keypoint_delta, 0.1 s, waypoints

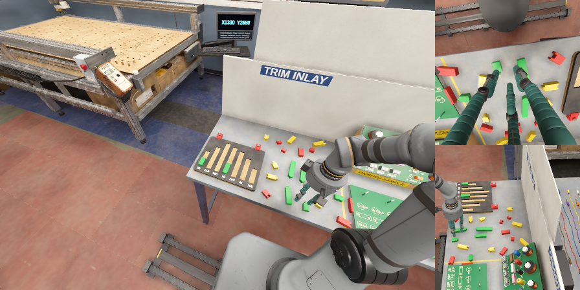R 343 631 258, -1 100 0, -97 -1 -23, 40. Base. Camera 680, 0 77 64, 100 0 0

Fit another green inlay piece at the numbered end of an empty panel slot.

R522509489501499500501500500 B500501500
